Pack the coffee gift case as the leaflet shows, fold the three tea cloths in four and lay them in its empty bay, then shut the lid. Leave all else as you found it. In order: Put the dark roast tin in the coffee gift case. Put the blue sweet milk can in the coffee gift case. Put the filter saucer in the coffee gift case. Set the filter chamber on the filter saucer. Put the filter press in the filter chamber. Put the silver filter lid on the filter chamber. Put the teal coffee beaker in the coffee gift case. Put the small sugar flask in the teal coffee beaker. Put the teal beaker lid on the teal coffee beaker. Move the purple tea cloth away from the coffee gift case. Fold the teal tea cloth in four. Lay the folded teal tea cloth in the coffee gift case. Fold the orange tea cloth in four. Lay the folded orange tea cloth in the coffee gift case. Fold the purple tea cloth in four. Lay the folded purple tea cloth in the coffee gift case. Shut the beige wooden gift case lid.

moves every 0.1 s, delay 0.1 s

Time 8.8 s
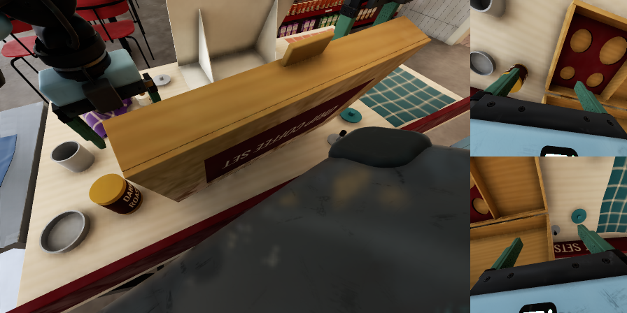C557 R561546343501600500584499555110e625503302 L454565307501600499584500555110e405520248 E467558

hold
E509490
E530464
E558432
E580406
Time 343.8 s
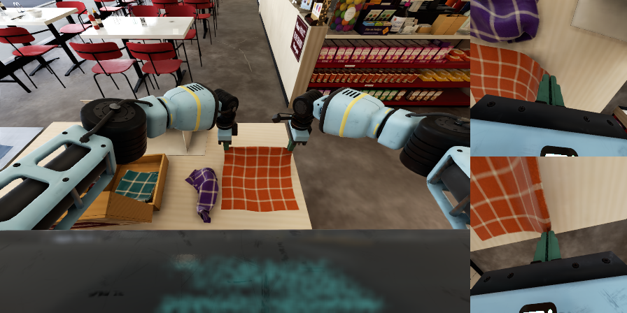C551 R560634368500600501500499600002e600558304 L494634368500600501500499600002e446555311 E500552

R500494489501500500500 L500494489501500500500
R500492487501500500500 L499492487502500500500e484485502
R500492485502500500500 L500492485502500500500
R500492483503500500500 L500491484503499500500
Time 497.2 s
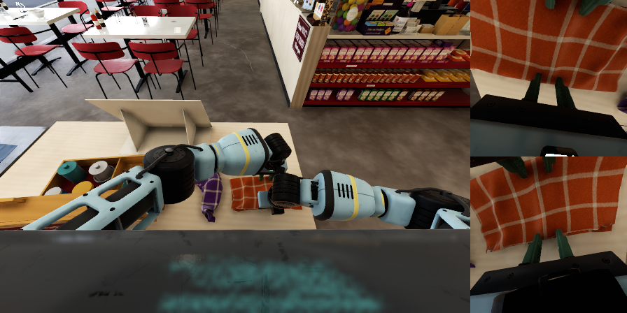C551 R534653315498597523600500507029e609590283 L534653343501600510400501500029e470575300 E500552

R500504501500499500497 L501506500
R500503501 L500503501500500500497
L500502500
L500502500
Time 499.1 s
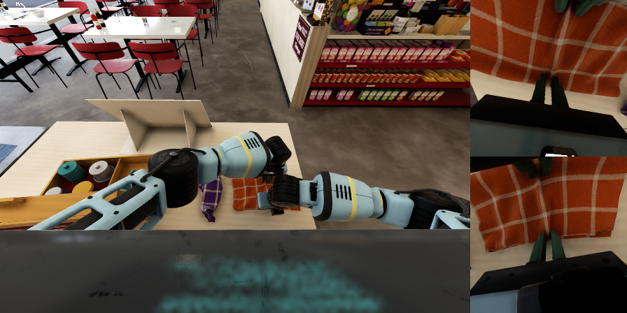C551 R534655315498597523600500509012e609590283 L534655343500599510400500500012e472576299 E500552

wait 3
R500501500500500499496 L500502500500500500496
hold
L500502500500500500496
hold
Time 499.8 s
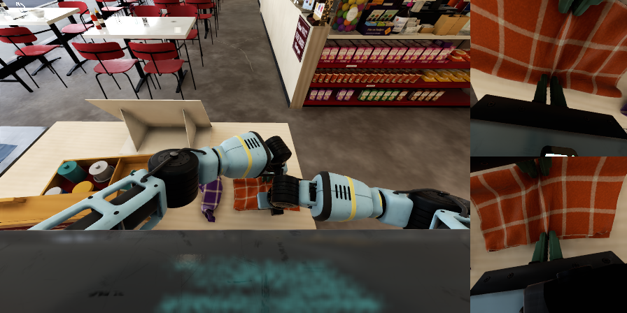C551 R534655315498597523600500509006e609590284 L534655343500599510400500500008e472576299 E500552

R501501500499500500495
Re501497502
R500501500500500500500
hold
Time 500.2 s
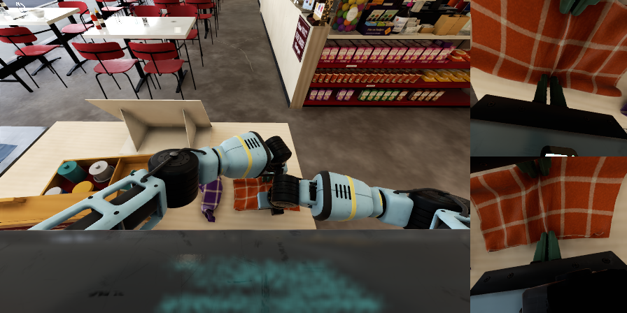C551 R534655315498597523600500509002e609590284 L534655343500599510400500500008e472576299 E500552

hold
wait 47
R500500500 L499501500
R500499500 L499500500
R500497500 L499498501
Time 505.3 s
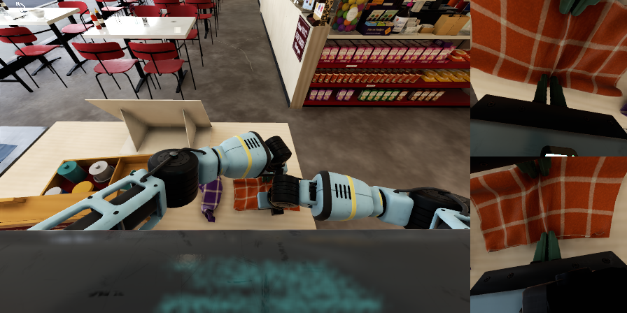C551 R534654315498597523600500509002e609590284 L534655342500599510400500500008e471576299 E500552

R500496500 L499496501
R500494500 L499494500
R500493500 L499493500
R499493500 L500493500499501500495
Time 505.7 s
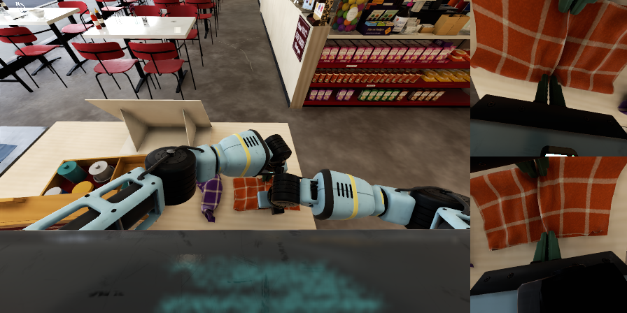C551 R534652315498597523600500509002e609589284 L534652343500599510400500500005e470575300 E500552

R499494500 L500493500
R499493500 L500493500
R500493500 L500493500
R500495500499501500500 L500494499
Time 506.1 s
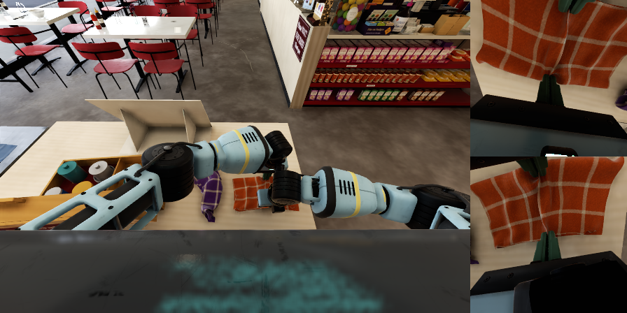C551 R534649315498597523600500509002e609588285 L534649343500600510400500501001e469573301 E500552

R500496500 L499496500
R500497500 L499497500
R500498500 L500498500
hold
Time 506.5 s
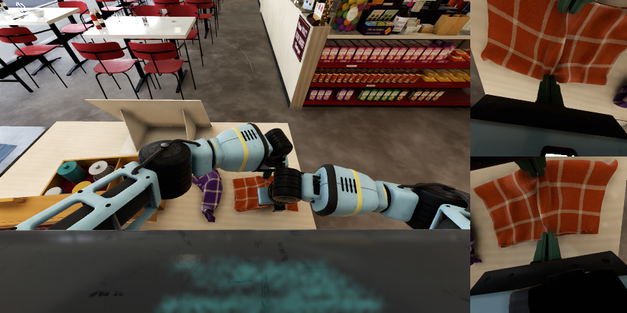C551 R534647315498598522600500508002e609587285 L533647343500600510400500500001e468572302 E500552

hold
hold
R499498500 L499498500499500500500
R499496499 L499496500
R499494500 L499494500
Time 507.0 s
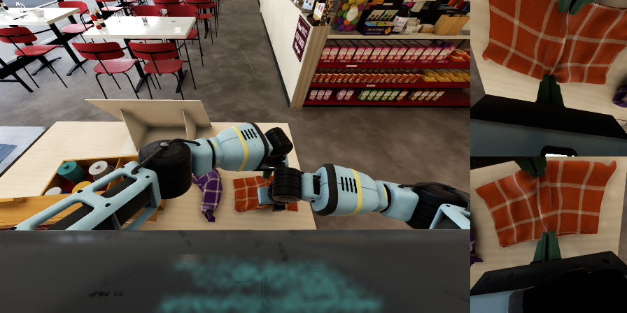C551 R534646315498598522600500508002e609587286 L533646343500600509400500501001e468572302 E500552

R499492500500501501500 L499492499499500500500
R498489500 L498489500
R498488499500501500500 L497487500499500501500
R497486499500502500500 L497485500498500500500
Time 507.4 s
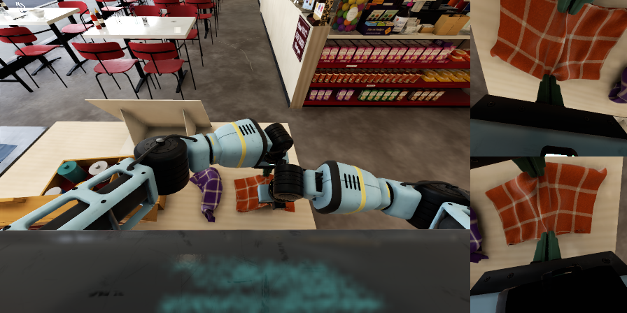C551 R533642315498597522600500507002e609586287 L532642343500600508400500501001e466570304 E500552

R497483500500502500500 L497484500498499500500
R497481500500502500500e497492508 L496481501498499500500
R496480500500502500500 L495479500497500500500
R496479500 L495479500497500500500
